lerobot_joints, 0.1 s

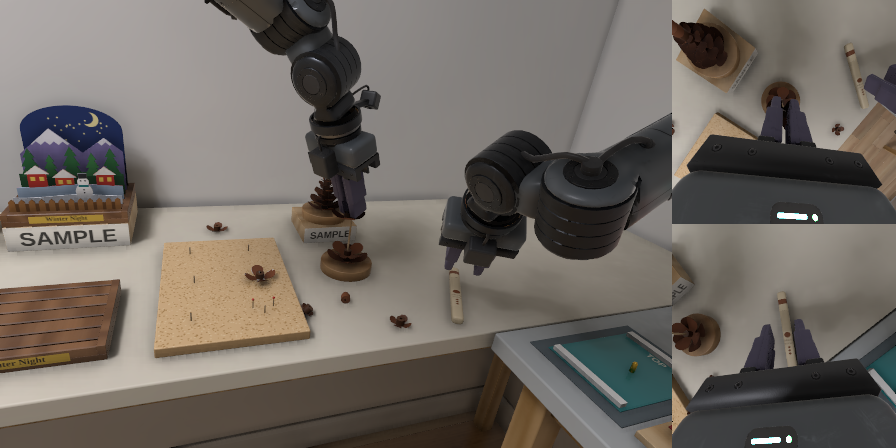R joints 15 26 -97 92 76 -73 -128, 305 -160 68, 50 -29 -81, -51 -86 -1, 30. L joints 54 20 -98 84 -40 -27 -107, 422 -23 113, 16 -34 -93, -90 -43 0, 11. Torso joints 640. Base. Camera -144 221 354, 85 -33 -41, -32 -94 10
{"right_j1.pos": 15.4, "right_j2.pos": 26.2, "right_j3.pos": -96.8, "right_j4.pos": 92.3, "right_j5.pos": 76.4, "right_j6.pos": -73.0, "right_j7.pos": -127.7, "right_grip.pos": 32, "left_j1.pos": 54.0, "left_j2.pos": 20.0, "left_j3.pos": -97.6, "left_j4.pos": 84.2, "left_j5.pos": -40.4, "left_j6.pos": -26.8, "left_j7.pos": -107.0, "left_grip.pos": 12, "t1.pos": 639.6, "forward.pos": 0.0, "left.pos": 0.0, "turn_left.pos": 0.0}

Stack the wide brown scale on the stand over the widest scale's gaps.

{"right_j1.pos": 15.4, "right_j2.pos": 26.2, "right_j3.pos": -96.8, "right_j4.pos": 92.4, "right_j5.pos": 76.4, "right_j6.pos": -73.0, "right_j7.pos": -127.7, "right_grip.pos": 32, "left_j1.pos": 54.1, "left_j2.pos": 18.8, "left_j3.pos": -97.5, "left_j4.pos": 83.0, "left_j5.pos": -40.6, "left_j6.pos": -26.6, "left_j7.pos": -106.9, "left_grip.pos": 10, "t1.pos": 639.6, "forward.pos": 0.0, "left.pos": -0.1, "turn_left.pos": 0.0}
